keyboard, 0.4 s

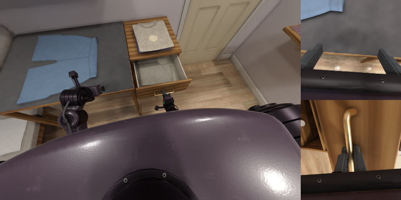R 100 722 362, -19 38 91, -8 -92 37, 10. L -312 520 288, -13 77 62, 98 0 20, 110. Base. Camera 775, 0 92 39, 100 0 0

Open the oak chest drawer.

R> d2 s9 x10
